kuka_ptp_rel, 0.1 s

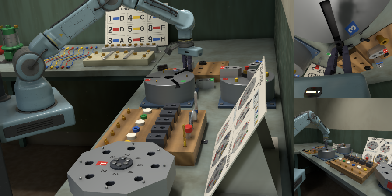R joints 4 54 -11 66 -8 72 -57, 700 -102 106, -1 3 -100, -35 94 3, 13. Torso joints 514. Base. Camera -166 -1643 622, 37 86 -35, 90 -43 -9

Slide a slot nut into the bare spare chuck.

PTP_REL {A1 0.08, A2 -0.37, A3 0.03, A4 0.77, A5 0.14, A6 -0.50, A7 -0.01}
GRIP(0.0)
